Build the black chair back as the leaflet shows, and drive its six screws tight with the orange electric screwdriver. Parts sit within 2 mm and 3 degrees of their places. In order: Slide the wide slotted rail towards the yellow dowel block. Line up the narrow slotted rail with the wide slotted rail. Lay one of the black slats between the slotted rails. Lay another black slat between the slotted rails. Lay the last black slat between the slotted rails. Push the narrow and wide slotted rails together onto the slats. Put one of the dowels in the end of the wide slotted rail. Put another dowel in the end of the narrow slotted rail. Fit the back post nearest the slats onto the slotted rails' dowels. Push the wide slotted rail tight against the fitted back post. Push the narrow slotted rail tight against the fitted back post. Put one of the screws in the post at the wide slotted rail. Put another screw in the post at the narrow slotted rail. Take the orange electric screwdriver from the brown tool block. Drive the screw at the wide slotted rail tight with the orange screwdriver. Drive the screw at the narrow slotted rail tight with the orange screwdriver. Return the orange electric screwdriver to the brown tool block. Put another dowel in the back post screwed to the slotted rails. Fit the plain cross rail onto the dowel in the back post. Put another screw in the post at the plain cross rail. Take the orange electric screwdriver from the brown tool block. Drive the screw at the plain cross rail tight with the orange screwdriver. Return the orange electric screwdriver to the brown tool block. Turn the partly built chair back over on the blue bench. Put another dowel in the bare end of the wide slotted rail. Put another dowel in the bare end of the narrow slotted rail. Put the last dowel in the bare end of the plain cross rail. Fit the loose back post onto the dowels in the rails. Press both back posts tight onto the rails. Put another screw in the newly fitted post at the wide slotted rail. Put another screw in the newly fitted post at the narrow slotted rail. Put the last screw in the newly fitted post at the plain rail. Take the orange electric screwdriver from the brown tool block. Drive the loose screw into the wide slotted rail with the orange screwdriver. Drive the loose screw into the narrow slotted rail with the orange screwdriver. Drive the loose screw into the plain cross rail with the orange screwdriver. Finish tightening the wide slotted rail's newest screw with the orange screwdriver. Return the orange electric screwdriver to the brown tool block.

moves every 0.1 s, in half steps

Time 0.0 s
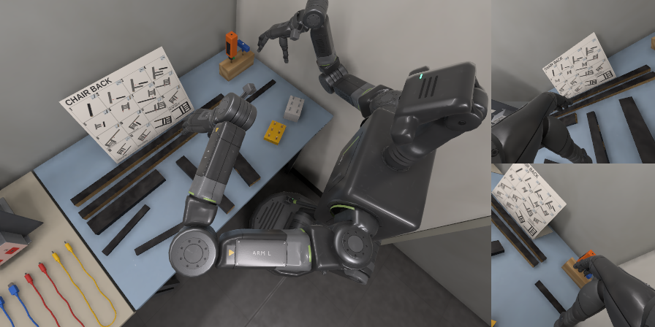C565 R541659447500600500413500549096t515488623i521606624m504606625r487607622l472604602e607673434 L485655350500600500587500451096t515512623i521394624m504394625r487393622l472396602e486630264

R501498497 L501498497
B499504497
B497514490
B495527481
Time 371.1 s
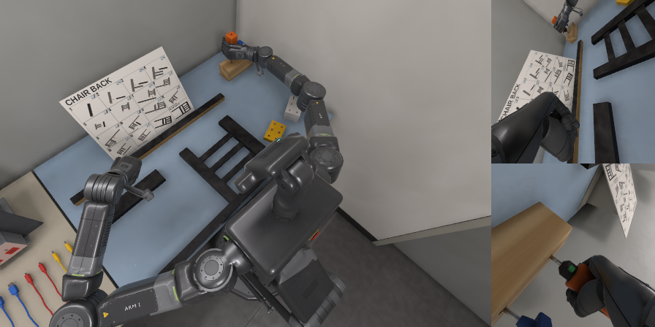C565 R495696505458510590410511457000t516538620i521559622m504546620r488551621l471564610e580676410 L420694328475597505480500402000t521456580i518452625m506457575r490460566l477461560e418670229

Ri500501500m500503500r500503500l500502500
Rt499496501i500505501m499508501r500507500l500504500
Rt499484504i500516503m499516503r500516501l500511499
Rt499473504i500526502m500527504r500520501l501518498
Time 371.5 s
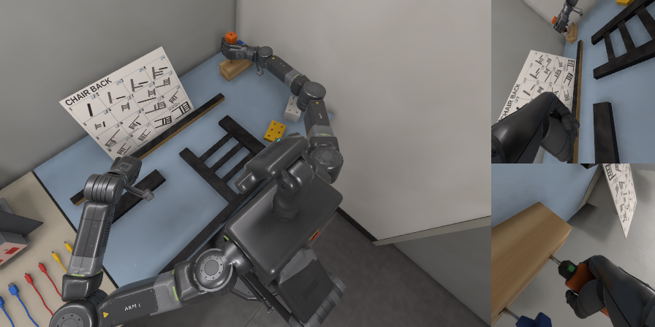C565 R495696505458509590410511457012t516533621i521566624m503554622r488559621l471569610e580676410 L420694328475597505480500402000t521456580i518452625m506457575r490460566l477461560e418670229

Rt499467502i500526501m499528503r500523501l499520499
Rt500481501i500516500m501521502l502512500
Rt500494500i500504500m501513500r499513500l502504501
Ri500498500m501506500l502500500
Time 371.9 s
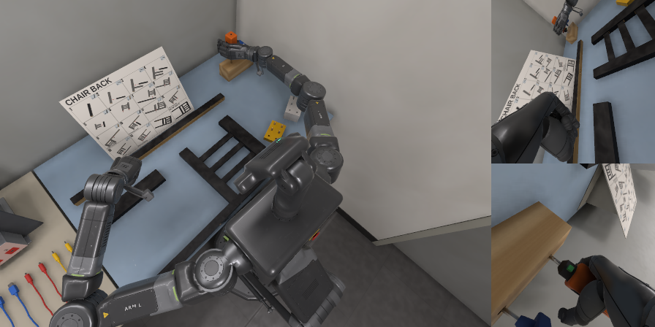C565 R495696505458510590410511457067t515505624i521591625m504583625r488582622l473588609e580676410 L420694328475597505480500402000t521456580i518452625m506457575r490460566l477461560e418670229

Ri500496500m500503500l500501500
Rr500502500
hold
hold
R510490481
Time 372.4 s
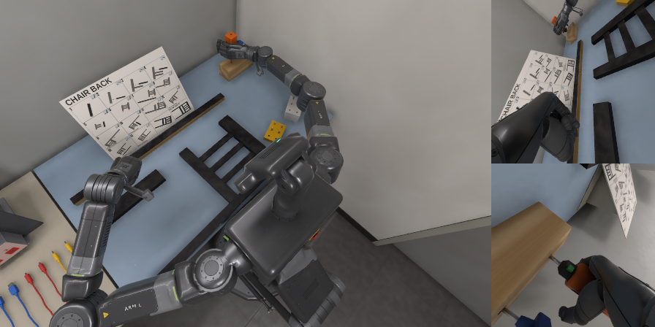C565 R495696505458510590410511457064t515507624i521587625m504586625r487587622l473589609e580676410 L420694328475597505480500402000t521456580i518452625m506457575r490460566l477461560e418670229

R516482465
R525476454
R524474452
R523476450
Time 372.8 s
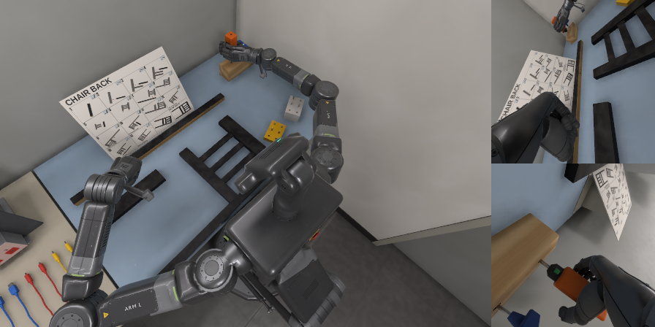C565 R498693498458510590410511457064t515507624i521587625m504586625r487587622l473589609e593673408 L420694328475597505480500402000t521456580i518452625m506457575r490460566l477461560e418670229

R523476450
R525476449
R524476452
R520480458
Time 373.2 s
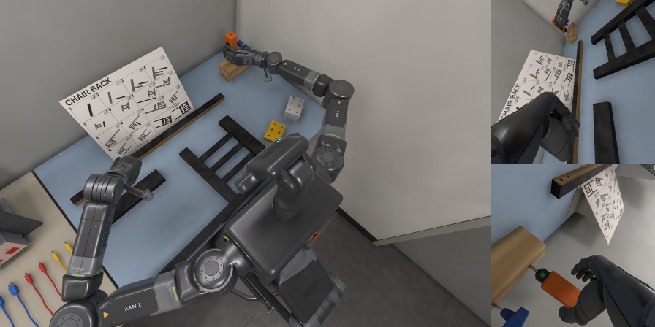C565 R504688487458510590410511457064t515507624i521587625m504586625r487587622l473589609e605668406 L420694328475597505480500402000t521456580i518452625m506457575r490460566l477461560e418670229

R515484468
R508490482
hold
hold
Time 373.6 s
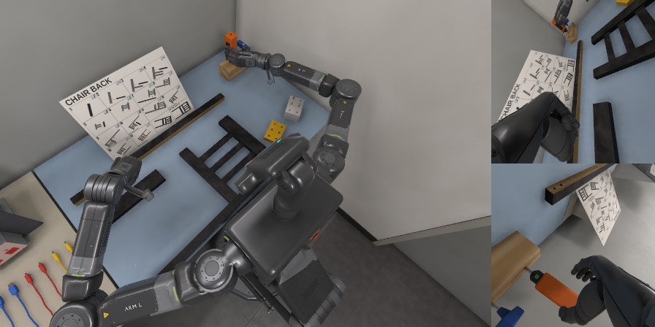C565 R506686483458510590410511457064t515507624i521587625m504586625r487587622l473589609e609666404 L420694328475597505480500402000t521456580i518452625m506457575r490460566l477461560e418670229

hold
hold
Rt500498501i500502501m500495499r500499500
Rt500492501i498509501m500479490r500484496l500493501
Rt500486500i496515500m501464472r501461478l504467496
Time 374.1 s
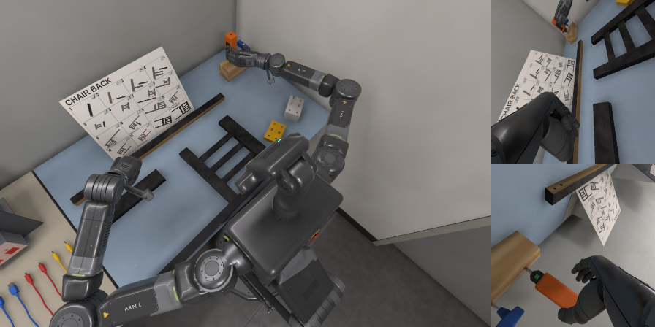C565 R506686483458510590410511457065t515502625i520593626m504572619r487577620l473584610e609666404 L420694328475597505480500402000t521456580i518452625m506457575r490460566l477461560e418670229

Rt500484498i495515498m502465460r502458458l507450475
Rt500488498m501479461r503470454l505460455
Rr502490469l503482458
Ri499502499l499500476
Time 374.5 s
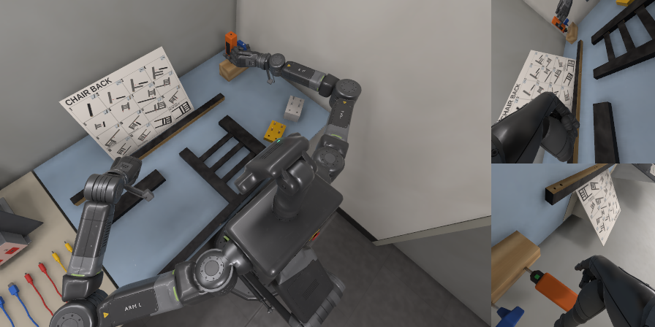C565 R506686483458510590410511457071t515488623i516604624m506544577r490539573l479537569e609666404 L420694328475597505480500402000t521456580i518452625m506457575r490460566l477461560e418670229

Rm500500497l500501493
Rr500500498l501500498
Rr500501496l501500497 Li500499500
Rr500500498l501500498 Lt499499508i499491503m500500504
Rr500500498 Lt498508529i500472505m499495522
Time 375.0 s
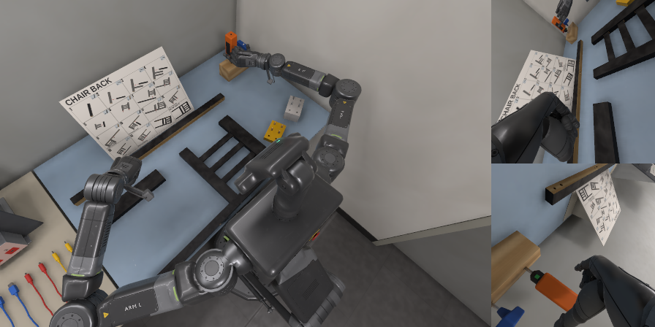C565 R506686483458510590410511457070t515488623i516603625m506544575r490540567l479538560e609666404 L420694328475597505480500402000t521456582i517451625m506457575r490460566l477461560e418670229

Rr500500499l500501499 Lt495532543i503455503m499471544l501500499
Lt495551534i505459499m500446544
Lt496546516i506469496m501448528
Lt498529501i504482496m501462508l501500500
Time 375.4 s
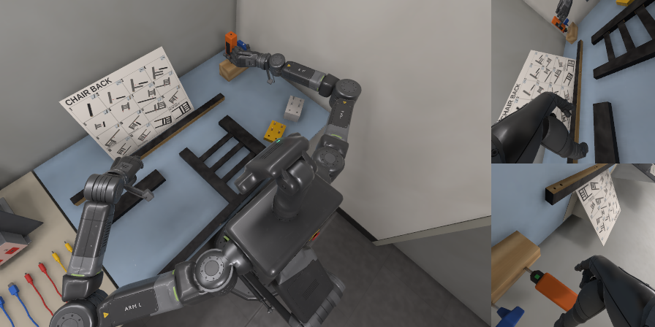C565 R506686483458510590410511457070t515488623i516603625m506544575r490540566l479539559e609666404 L420694328475597505480500402063t516492625i520409628m505420623r490460566l478461559e418670229

Lt499512498m501483500
hold
hold
hold
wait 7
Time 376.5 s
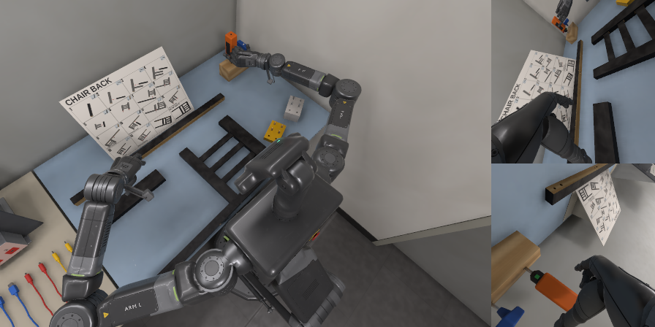C565 R506686483458510590410511457070t515488623i516603625m506544575r490540566l479539559e609666404 L420694328475597505480500402096t515512623i523395624m506394625r490460566l479461559e418670229

B498501500
B493506501
B486514501
B478522502
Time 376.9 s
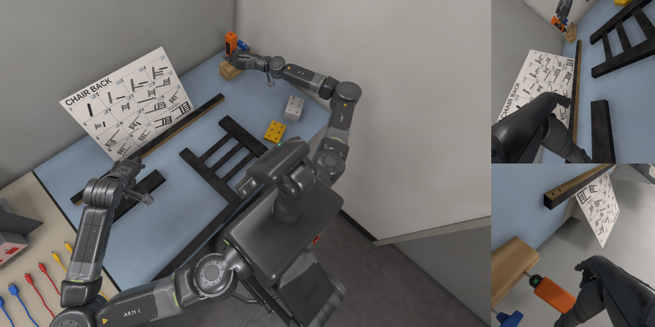C565 R505687478458510590410511457070t515488623i516603625m506544575r490540566l479539559e609666400 L420694323474597505480500402096t515512623i523395624m506394625r490460566l479461559e418670225

B470529503
B463535504
B458539503
B454542504
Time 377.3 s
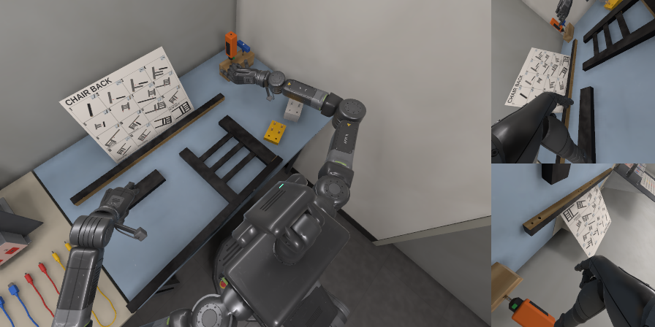C565 R503686454457510590411511456070t515488623i516603625m506544575r490540566l479539559e608666380 L420694299475597505482500402096t515512623i523395624m506394625r490460566l479461559e418670202

B452545504
B452546504
B452545504
R499498498 B453543505
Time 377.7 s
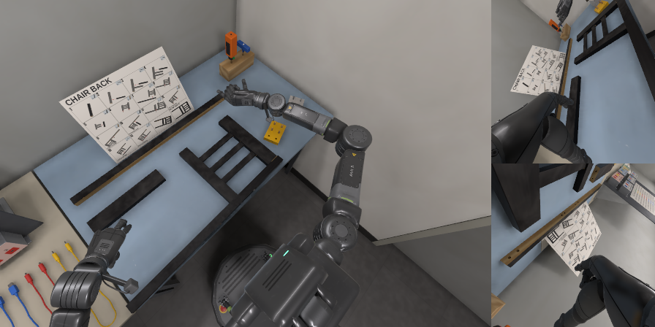C565 R501686425456510589412511455070t515488623i516603625m506544575r490540566l479539559e606666353 L419694268475597504483500401096t515512623i523395624m506394625r490460566l479461559e419670173

B456541504
B461537503
B467531503
B474524503
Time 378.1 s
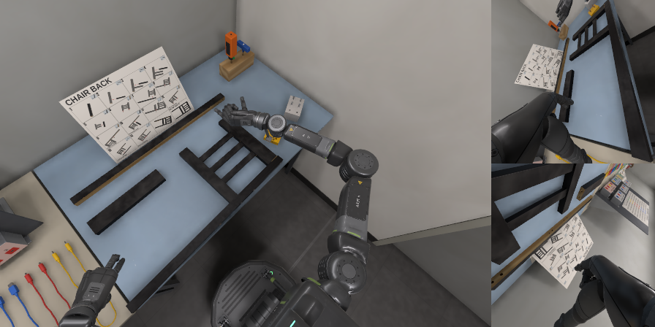C565 R500685402455509589412511454070t515488623i516603625m506544575r490540566l479539559e606666330 L420694245474597505484500401096t515512623i524395624m506394625r490460566l479461559e421670148

B482517502
B490510501
hold
hold
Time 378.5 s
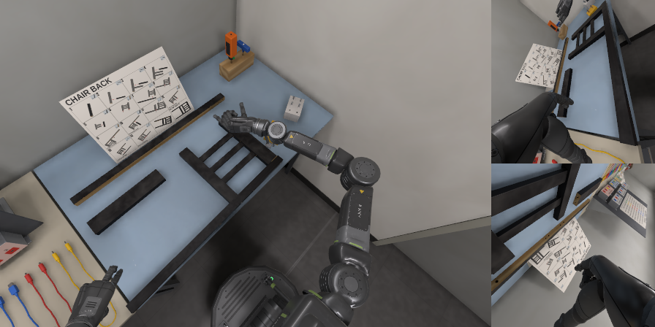C565 R499686397455510589412511454070t515488623i516603625m506544575r490540566l479539559e605666323 L420694239474597504484500401096t515512623i524395624m506394625r490460566l479461559e421670140

hold
hold
hold
hold
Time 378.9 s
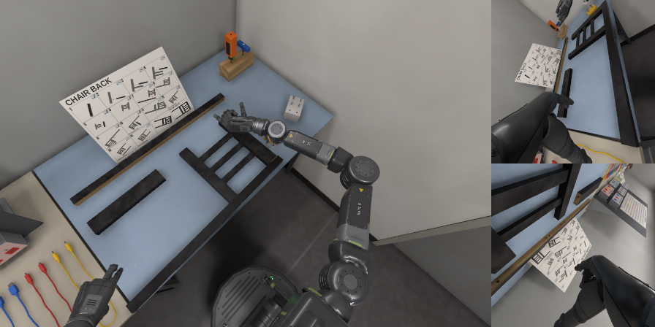C565 R499686398455510589412511454070t515488623i516603625m506544575r490540566l479539559e606666323 L420694240474597504484500401096t515512623i524395624m506394625r490460566l479461559e421670141

hold
hold
hold
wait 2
R524508501493504498500t500510502i499494501
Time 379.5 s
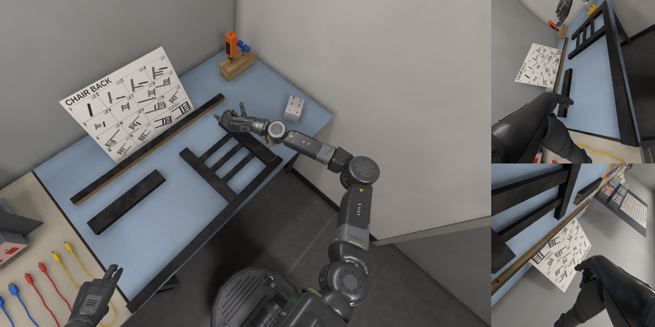C565 R499686397455510589412511454070t515488623i516603625m506544575r490540566l479539559e606666323 L420694240474597504484500401096t515512623i524395624m506394625r490460566l479461559e421670141

R551520503487506499500t500516502i499489501
R576528506482510498500t500515501i500489500
R589536508477512496500t500511500
R594538510474514495500t500509499i500493499
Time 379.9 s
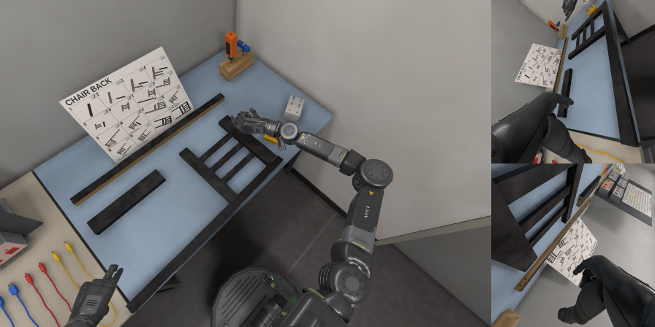C565 R513693399461522589409507458047t515504625i515590626m506544575r490540566l479539559e614663320 L420694240474597504484500401096t515512623i523395624m506394625r490460566l479461559e421670141

R594540510474514495500t500512500i500489500
R594540510474514495500t500512500i500488500
R596542509474514495500t500511500i500488500
R594540510475512497500t500509500i500488500
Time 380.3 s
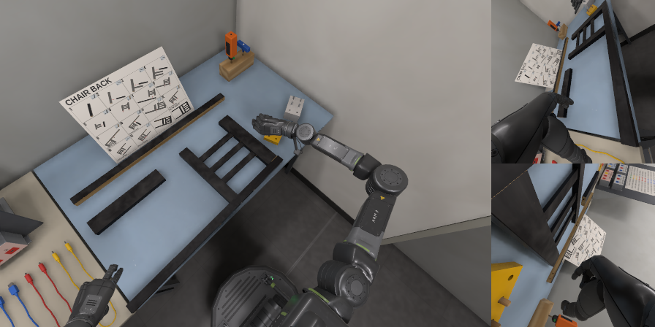C565 R536704401472541586405502468026t515519624i515576625m506544574r490540566l479539559e623662314 L420694240474597504484500401096t515512623i523395624m506394625r490460566l479461559e421670141

R590538509475512497500t500508500i500488500
R569528507481510497500t500508500i500495500
R545518506488506496500t500503500i500495500
R522508502493504498500t500504500
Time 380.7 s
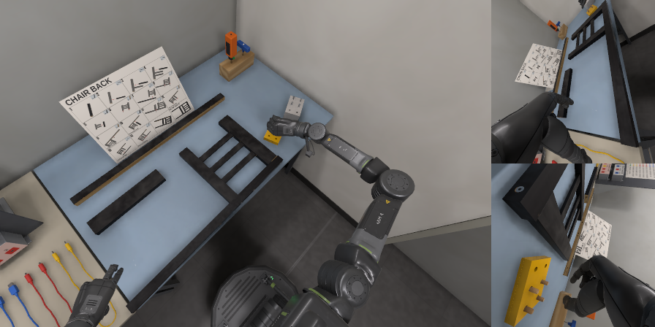C565 R550710402477552582404500473014t515526625i515567626m506544574r490540566l479539559e627663311 L420694240474597504484500401096t515512623i524395624m506394625r490460566l479461559e421670141

Rt501509497i501488497m500500499r500500499l500500499
Rt500502500i500499500m501500500r499500500l500499500
Rr500500501
Rr500500501l500500501
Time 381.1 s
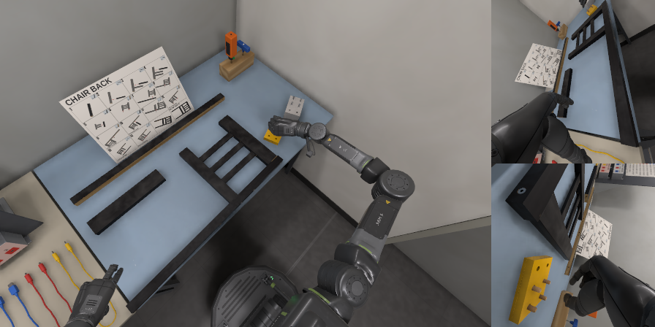C565 R550710402478553582403500474009t515530624i516564625m507544574r490540566l479539559e628663311 L420694240474597504484500401096t515512623i524395624m506394625r490460566l479461559e421670141

Rm499500500
R499508498m499500500
R499528498
R500544500
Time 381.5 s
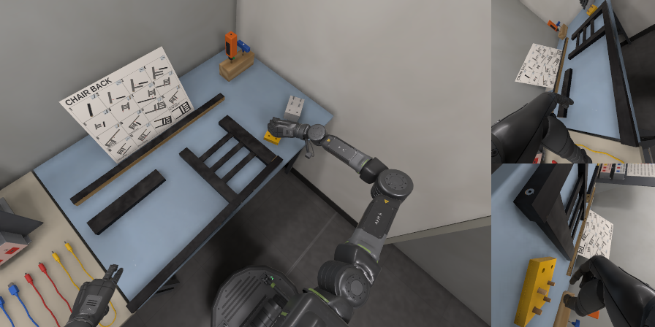C565 R550713402478553582403500474011t515528625i516565626m506544574r490540567l479539560e627663311 L420694240474597504484500401096t515512623i524395624m506394625r490460566l479461559e421670141

R498544501
R498538501
R499530498
R501520497
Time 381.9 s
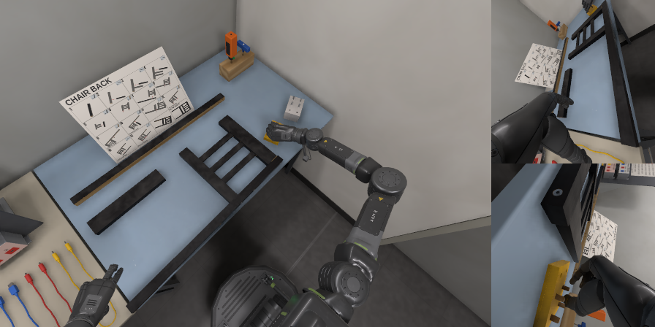C565 R550722403478553582403500474011t515528625i516565626m506544574r490540567l479539560e624665313 L420694240474597504484500401096t515512623i523395624m506394625r490460566l479461559e421670141

hold
hold
hold
R497500499
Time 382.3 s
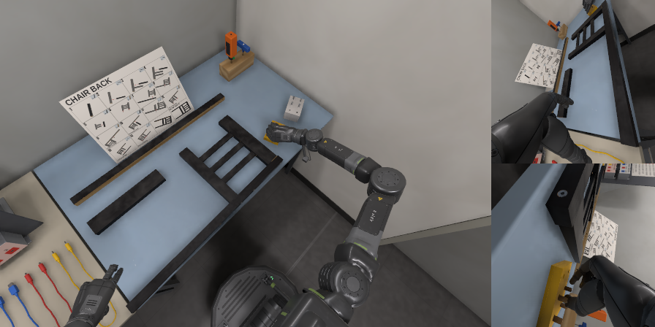C565 R550723403478553582403500474011t514528625i516565626m506544574r490540567l479539560e624665313 L420694240474597504484500401096t515512623i524395624m506394625r490460566l479461559e421670141

R496500500
R497500499t501500500
hold
Rt502500500
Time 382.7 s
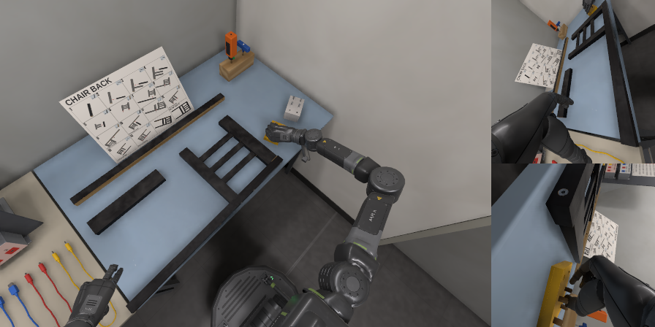C565 R549723403478553582403500474011t514528624i516565626m506544574r490540567l479539560e624665314 L420694240474597504484500401096t515512623i523395624m506394625r490460566l479461559e421670141

Rt502504500i500497500
Rt501506500i500494500
hold
Rt500505500i500494500
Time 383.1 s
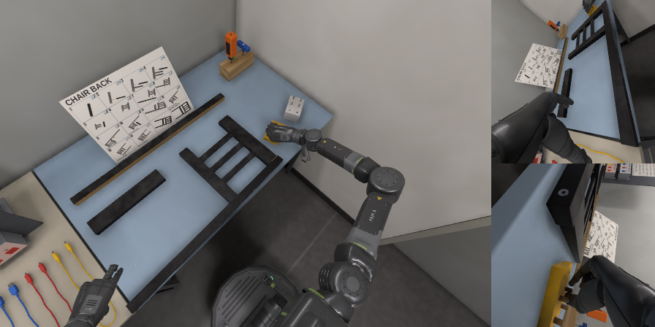C565 R549724403478553582403500474003t514533624i516560626m506544574r490540567l479539560e624665314 L420694240474597504484500401096t515512623i524395624m506394625r490460566l479461559e421670141

Rt501505500i501494500
Rt501505500i501494500
Rt501505500i501494500
Rt501503499i501496499r500500499
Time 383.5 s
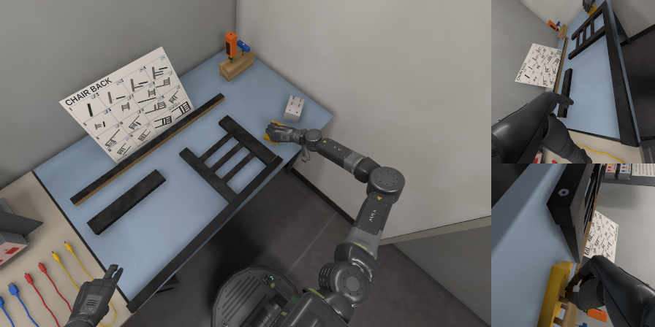C565 R549724403478553582403500474000t515536625i516556627m506544574r490540567l479539560e624665314 L420694240474597504484500401096t515512623i524395624m506394625r490460566l479461559e421670141

Rt501507497i501492496m500500498r500500497l500500498
Rt501509497i501490496m500500497l501500497
Rt501511497m500500497r500500497
Rm500500497r500500497l501501497
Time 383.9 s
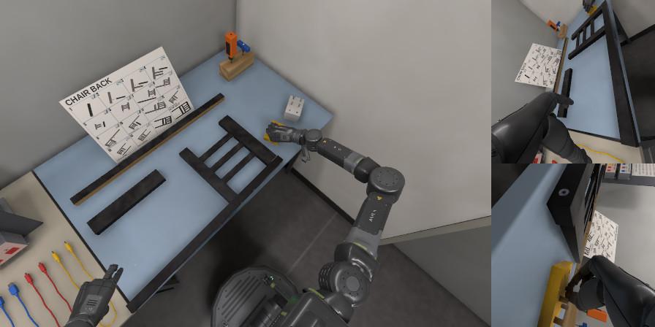C565 R549724403478553582403500474000t515537625i516555626m506544571r490540563l479539557e624665314 L420694240474597504484500401096t515512623i524395624m506394625r490460566l479461559e421670141

Rt501510497i502490497m500500497r500500497
Rm500500497r500500497l500500498
Rm500500497r500500497l500500498
hold
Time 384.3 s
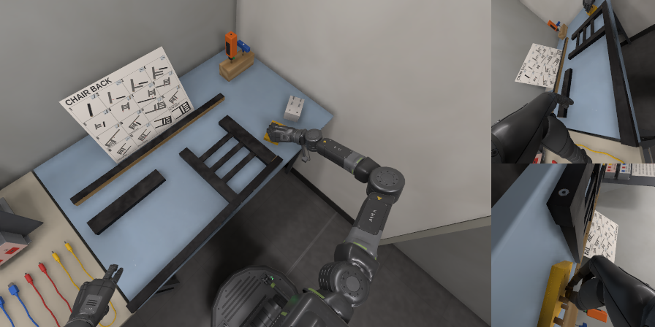C565 R549724403478553582403500474000t515538625i517555626m506544568r490540560l479540554e624665314 L420694240474597504484500401096t515512623i524395624m506394625r490460566l479461559e421670141

Rm500500497r500501497l500501498
hold
Rm500500497l500501498
R499488498
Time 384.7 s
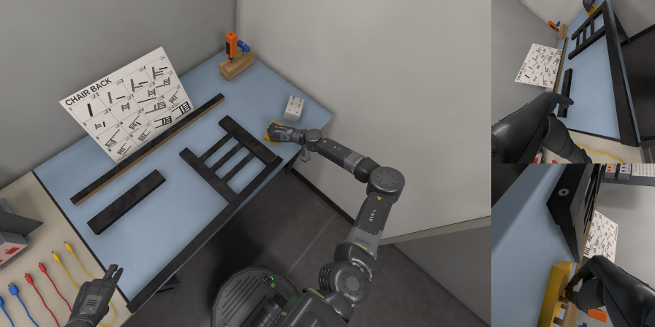C565 R549723403478553582403500474000t515537625i517555626m506544565r490541557l478541552e624665314 L420694240474597504484500401096t515512623i524395624m506394625r490460566l479461559e421670141

R499472498m500501498r499501499
R497450497
R491430495497498499500
R471430492490496496500r500502499l500501499
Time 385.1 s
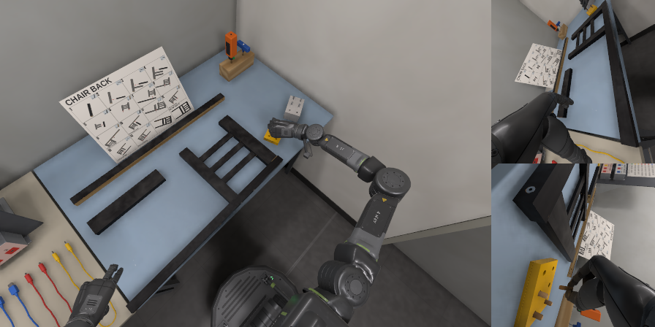C565 R548713403477554581404500473000t515537625i517555626m506545563r490542557l478541552e626663312 L420694240474597504484500401096t515512623i524395624m506394625r490460566l479461559e421670141

R441454487479492491500
R416476484471490486500
R405488482468488485500
R403488483468488485500
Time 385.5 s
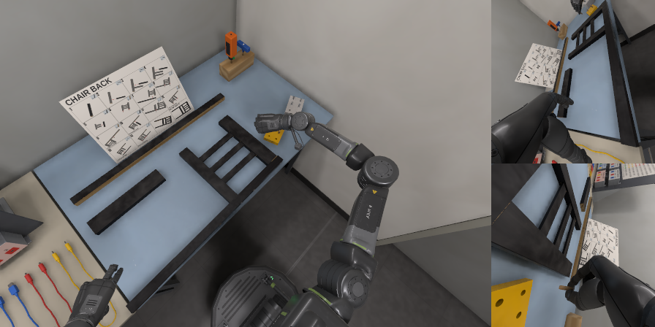C565 R530709399477571566406502465000t515537625i517555626m506545563r490543556l478542551e614657319 L420694240474597504484500401096t515512623i524395624m506394625r490460566l479461559e421670141

R404488480468488485500
R406486481469488487500
R408488480469488487500
R418490483473490487500
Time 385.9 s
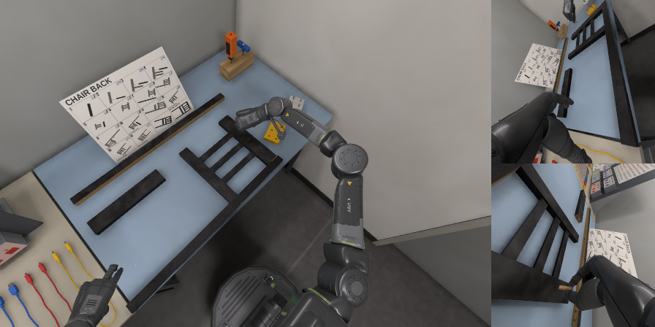C565 R511708395480587546410503456000t515537625i517555626m506545563r490543556l478542551e591652326 L420694240474597504484500401096t515512623i524395624m506394625r490460566l479461559e421670141

R437492486479494491500
R460492490487496494500
hold
hold
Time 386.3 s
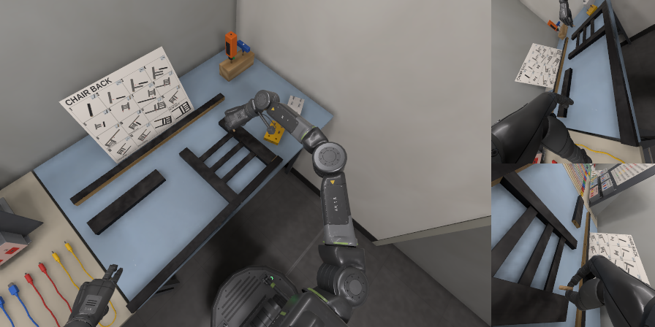C565 R503707394482591538411502454000t515537625i517555626m506545563r490543556l478542551e577652328 L420694240474597504484500401096t515512623i523395624m506394625r490460566l479461559e421670140

hold
hold
hold
R499498498
R500498500
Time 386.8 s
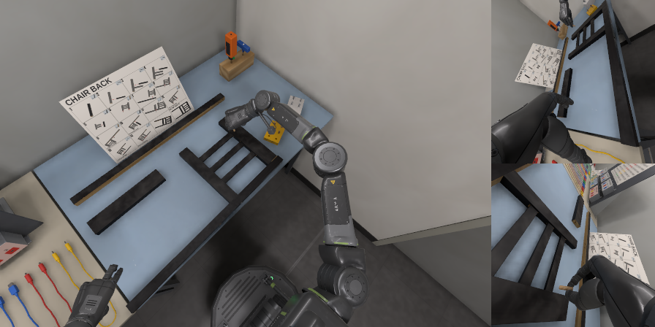C565 R504707394482591539411502454000t515537625i517555626m506545563r490543556l478542551e577652328 L420694240474597504484500401096t515512623i524395624m506394625r490460566l479461559e421670140

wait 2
R501498497
Rt502509497
hold
B500496509
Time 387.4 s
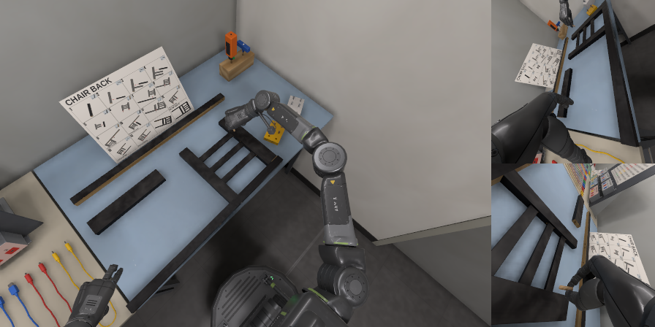C565 R504707394482591539411502454000t515537624i517555626m506545563r490543556l478542551e577652328 L420694240474597504484500401096t515512623i523395624m506394625r490460566l479461559e421670141

B499490526
B498483544
B497478555
B497475560
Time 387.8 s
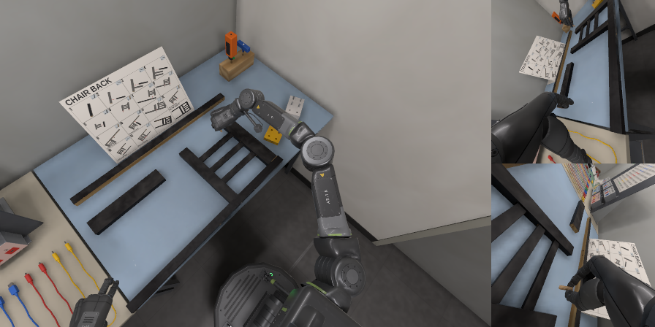C565 R487707392478591536417502444000t515537624i517555626m506545563r490543556l478542551e567652334 L420694229474597501495500400096t515512623i524395624m506394625r490460566l479461559e433670131

B498476558
B498481548
B499488532
B499495514
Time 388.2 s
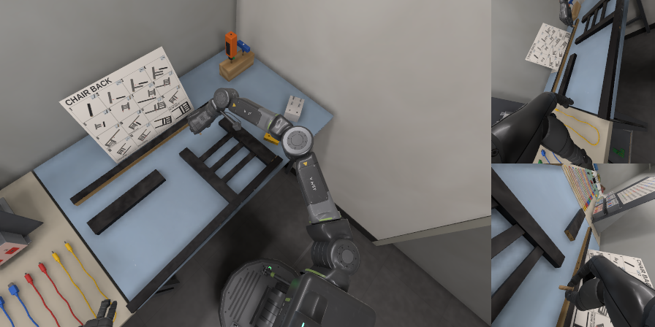C565 R466708388473591533426502433000t515537624i517555626m506545563r490543556l478542551e553652341 L424694217474597497509500400096t515512623i524395624m506394625r490460566l479461559e450670121

hold
hold
hold
hold
